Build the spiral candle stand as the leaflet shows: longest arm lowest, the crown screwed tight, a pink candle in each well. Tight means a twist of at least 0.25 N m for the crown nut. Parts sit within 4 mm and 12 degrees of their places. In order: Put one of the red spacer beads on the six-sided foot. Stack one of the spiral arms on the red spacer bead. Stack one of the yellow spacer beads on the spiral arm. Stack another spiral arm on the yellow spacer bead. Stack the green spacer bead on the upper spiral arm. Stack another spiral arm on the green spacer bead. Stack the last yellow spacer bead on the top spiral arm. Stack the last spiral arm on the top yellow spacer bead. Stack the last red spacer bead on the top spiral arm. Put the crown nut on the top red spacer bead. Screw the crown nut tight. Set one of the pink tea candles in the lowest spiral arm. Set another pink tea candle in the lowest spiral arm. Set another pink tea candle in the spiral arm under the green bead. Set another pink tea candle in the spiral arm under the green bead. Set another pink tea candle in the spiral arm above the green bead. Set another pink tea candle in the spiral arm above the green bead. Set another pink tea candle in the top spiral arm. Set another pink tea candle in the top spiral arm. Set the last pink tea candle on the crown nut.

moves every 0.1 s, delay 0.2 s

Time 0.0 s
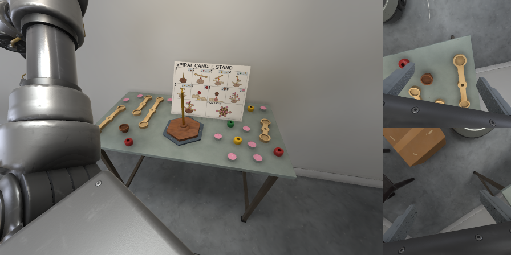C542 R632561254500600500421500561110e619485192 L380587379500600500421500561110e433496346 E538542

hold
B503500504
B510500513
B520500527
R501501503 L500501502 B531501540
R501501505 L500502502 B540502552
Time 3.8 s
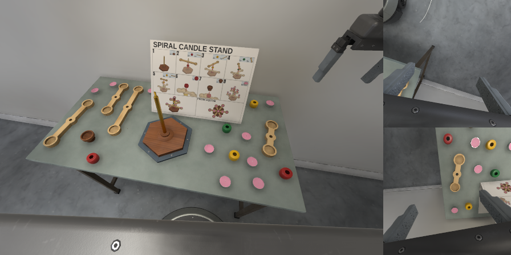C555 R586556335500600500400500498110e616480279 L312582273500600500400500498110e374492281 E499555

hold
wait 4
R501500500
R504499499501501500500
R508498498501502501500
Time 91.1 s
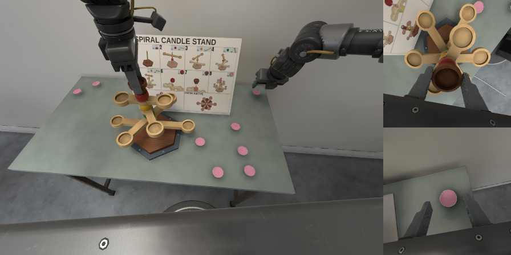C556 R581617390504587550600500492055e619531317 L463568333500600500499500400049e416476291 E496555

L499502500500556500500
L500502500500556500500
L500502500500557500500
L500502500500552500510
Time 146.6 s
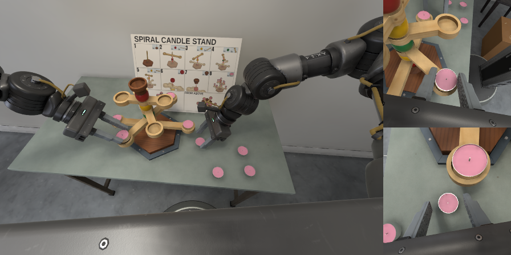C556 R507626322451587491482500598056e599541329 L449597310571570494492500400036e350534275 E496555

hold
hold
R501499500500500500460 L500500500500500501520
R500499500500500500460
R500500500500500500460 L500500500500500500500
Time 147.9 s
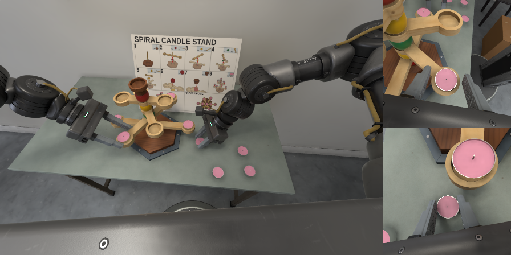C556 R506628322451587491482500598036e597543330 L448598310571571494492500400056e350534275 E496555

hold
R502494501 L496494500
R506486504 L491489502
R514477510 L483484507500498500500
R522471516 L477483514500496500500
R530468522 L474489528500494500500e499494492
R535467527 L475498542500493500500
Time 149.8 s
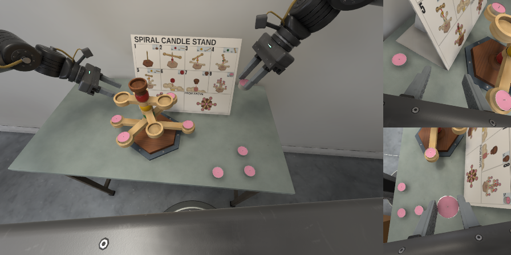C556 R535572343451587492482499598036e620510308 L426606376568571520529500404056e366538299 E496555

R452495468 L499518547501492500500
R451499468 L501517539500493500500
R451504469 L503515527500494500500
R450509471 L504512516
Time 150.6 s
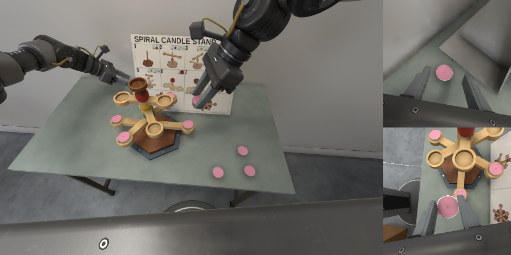C556 R498573320451587491482500598036e592504320 L426616399564571530542500409056e383548313 E496555

R473518492
R483514496
R492507498
hold
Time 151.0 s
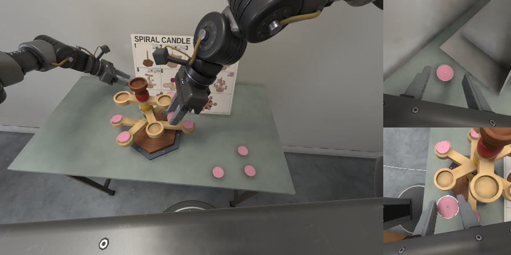C556 R484581314451587491482500598036e578508325 L426616399564571530543500410056e383548313 E496555

hold
hold
R496500500
R490501499
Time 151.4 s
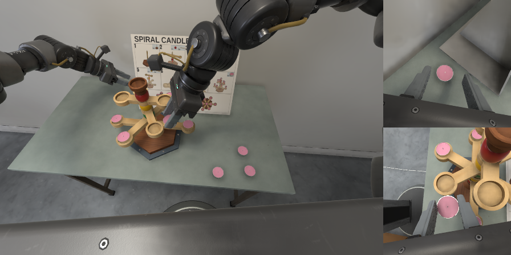C556 R482583314451587491482500598036e577508326 L426616399564571530543500410056e383548313 E496555

R482502497
R476503496 L500501500
R476504496 L502505501
R480506497 L505511503
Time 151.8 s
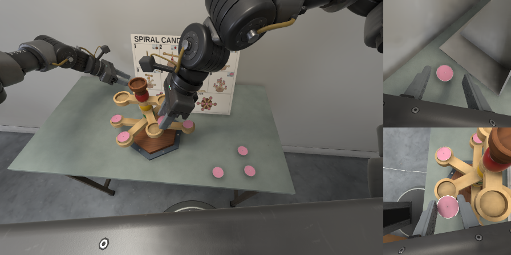C556 R476583313451587491482500598036e570508327 L426616399564571530543500410056e383548313 E496555

R489507498 L509518505
R497508499 L512522505
R500508500 L511520505
R500507500 L508515504
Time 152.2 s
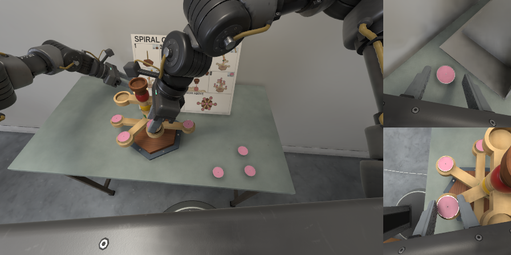C556 R470586312451587491482500598036e564510328 L429623401564571530542500409056e386552315 E496555

R500504500 L504508502
L501503500
hold
R500500500500500500520 L500499500500500500460
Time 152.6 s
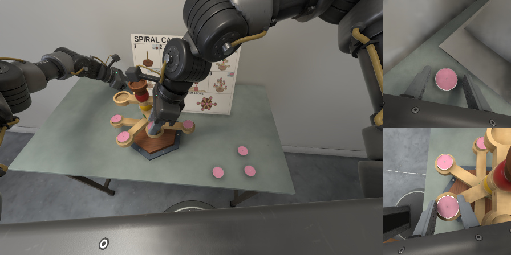C556 R470588312451587491482500598036e564512328 L431627402564571530543500409056e389555317 E496555

L500500500500500500460
L500500500500500500460
L500500500500500500460
hold
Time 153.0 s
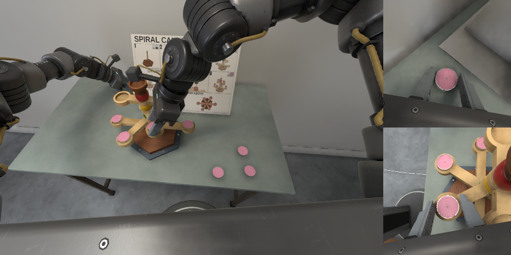C556 R470588312451587491482500598056e564512329 L431627402564571530543500410037e389555317 E496555

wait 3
R504496496 L500493499
R509491492e507489495 L499485497
R520488488500498500500 L497473493
R531488486500496500500 L496463487500501500500
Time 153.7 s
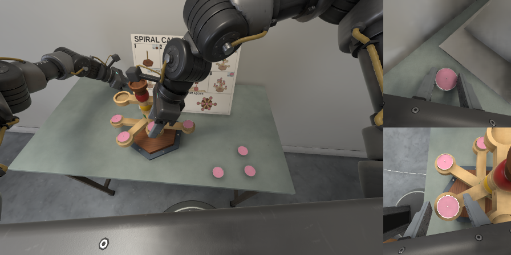C556 R471587311451587491482500598056e566510327 L431625402564571530543500410036e388553316 E496555

R543494489500493500500 L498456480500506500500
R551502494500492500500 L501454472499512500500
R555509498499490499500e554510493 L503454464499518500500
R556513501499490499500e554514490 L505455459499523500500
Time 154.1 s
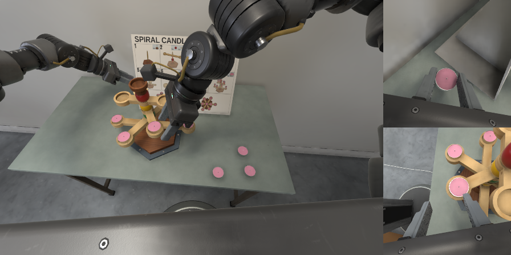C556 R485584307451587488475499597056e582509326 L430610396565571527538501408036e380541311 E496555

R554516503500490500500e553517488 L507459455500525500500
R554519505500490500500 L509461454499525500500
R553521506500490499500 L513462455499525500500
R552523508500490499500 L518463459499525500500
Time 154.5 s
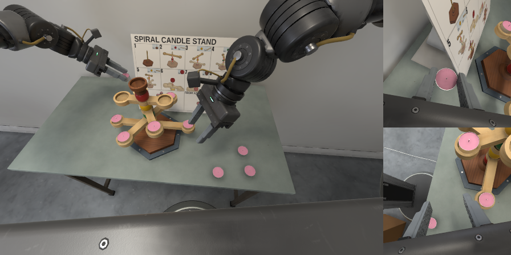C556 R507589308453586482462499593056e604516321 L432593379570571507509501400036e377527306 E496555

R551524508500490499500 L523470472499523500500
R550525508500490500500e535518481 L526479485499519500500
R549528508500490500500e530516482 L522493493499514500500
R546530508500491499500 L515503495500509499500
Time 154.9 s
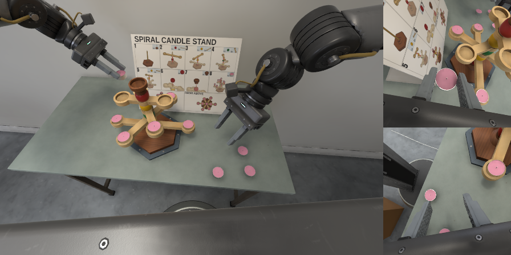C555 R528598311457587475450500586056e621525314 L439579365569571484477500403036e384515307 E496555

R538529506500492499500 L506505496500504499500
R530528503500493499500 L501502498
R518523501500494499500
R509517499500496500500
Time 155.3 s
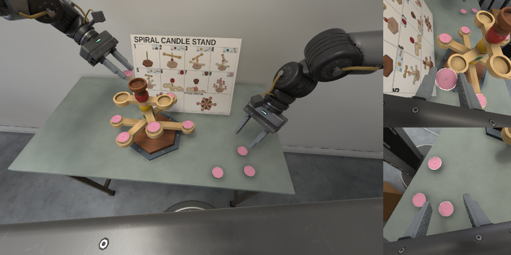C556 R546611313460587470439500579056e629532308 L445580363567571476466500406036e387515309 E496555

R502509500
hold
R500500500
hold
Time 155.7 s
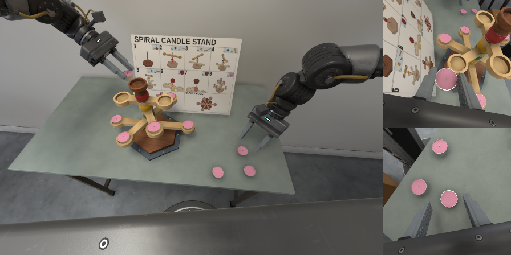C556 R550617313461586468436500576056e629535309 L445580363567571476466500406036e387515309 E496555

hold
L504502496
L509504491
L514505485
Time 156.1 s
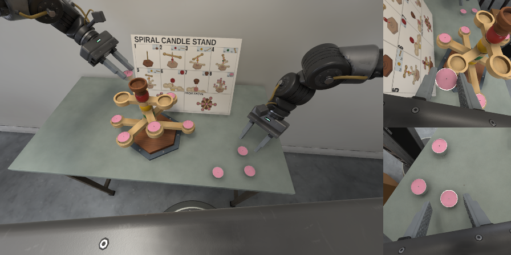C556 R550617313462587468436500577056e629535309 L445580363567571476466500406036e387516309 E496555

R499500499 L519506481
R498505498 L520508480
R497511497 L518509481
R495518496 L511510488
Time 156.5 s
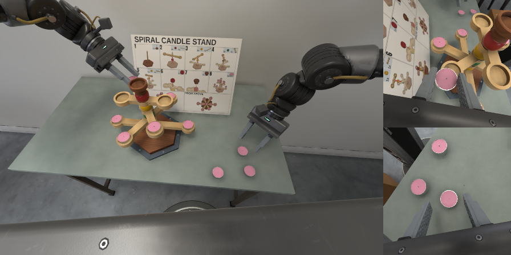C556 R549618313462587468436500577056e629535309 L452583356567571476466500406036e383517307 E496555

R494523495 L505510495
R494521495e494510507 L501509499
R496515497 L500508500
R498507498 L500505500
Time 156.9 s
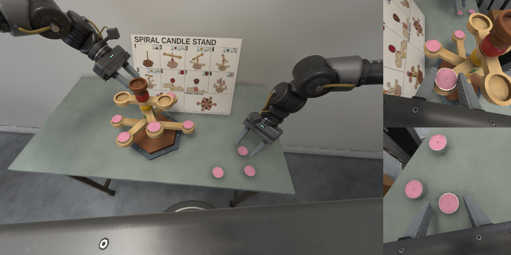C556 R547626311462587468436500577056e627540312 L455587353567571476466500406036e382520307 E496555

R499502499
hold
R500500500500500500460 L500500499500500500520
R500500500500500500460
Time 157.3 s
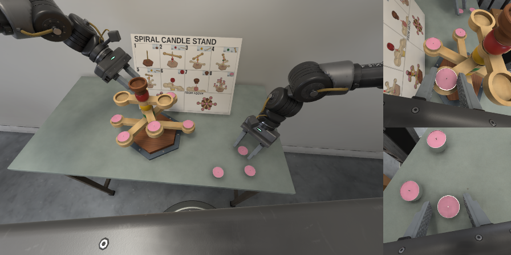C556 R547627311462587468436500577056e626540312 L455588353567571476466500406036e382520307 E496555

R500500500500500500460 L500500500
R500500500500500500460
R500500500500500500461
hold
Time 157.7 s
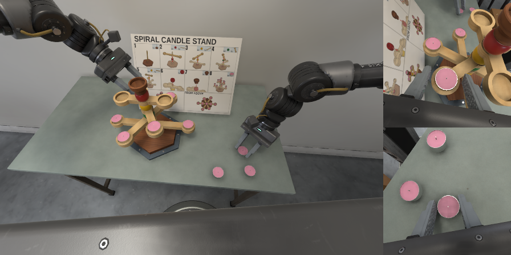C556 R547627311462587468436500577036e626540312 L455588353567571476466500406056e382520307 E496555

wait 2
R499493500 L498496501
R498484501 L495490503
R493472502500503500500 L492482506501501502500
R488463504500508500500 L492477510502503505500
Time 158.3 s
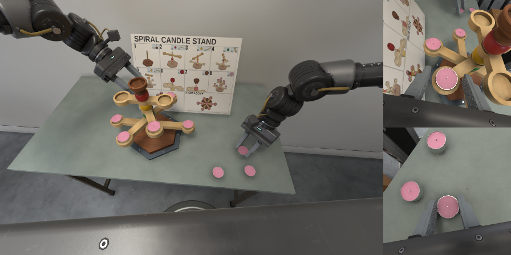C556 R546624311461587468436500577036e626538312 L454586353567571476466500406056e382519306 E496555

R480455507500512500500 L500474517503505509500
R473453510500515500500e490473501 L509476522505506513500
R466453513500516500500e485470505 L515481523506507513500
R463455514500517500500e480472507 L516488519505506511500
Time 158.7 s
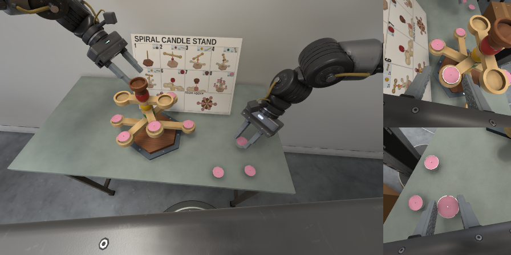C556 R539607314457587475448500586036e625529311 L454576360557578476461500408056e394508309 E496555

R460457514500517500500e477474508 L513495513504504508500
R457458515500517500500e473474510 L509498509503503505500
R456461516500516501500e469473510 L504500505
R455463516500516501500e466473509
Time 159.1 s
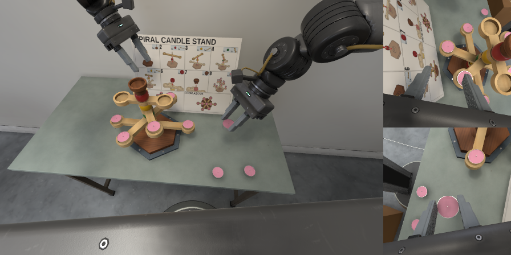C556 R522589320453587485470500595036e615518315 L459573366545586477455500411056e409502312 E496555

R454465516500517501500e462473508 L500501500500500501500
R453469515500517500500
R455476514500515500500
R459484512501513500500
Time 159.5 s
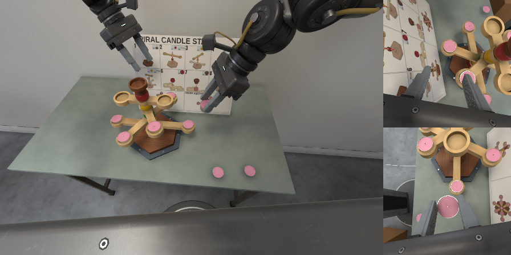C556 R504575326451587496493500600036e600507318 L460573366544587477454500411056e411502313 E496555

R469495509501510501500
R480501505501506501500
R492503502500503500500
hold
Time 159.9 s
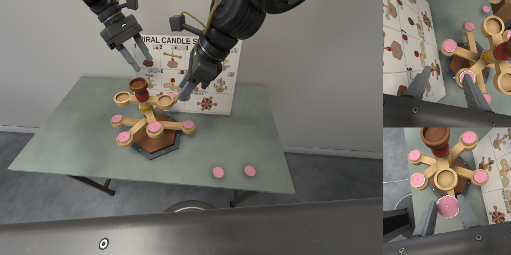C556 R491572330450587504507500600036e587503321 L460573366544587477454500411056e411502313 E496555

hold
R500500500
hold
hold
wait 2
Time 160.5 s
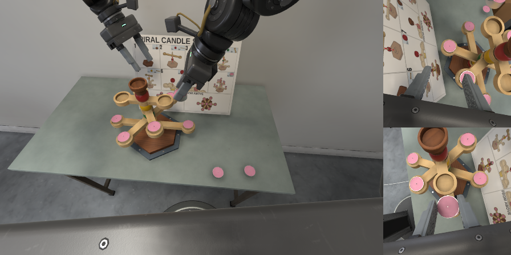C556 R490572330451587504508500600036e586503321 L460573366544587477454500411056e411502313 E496555

L499500499
hold
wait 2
R495500500
R489501500
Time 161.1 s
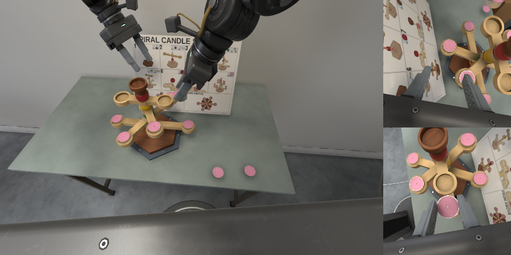C556 R490572330451587504508500600036e586503321 L460573366544587477454500411056e411502313 E496555

R481502501
R476503502
R475504502
R479505502
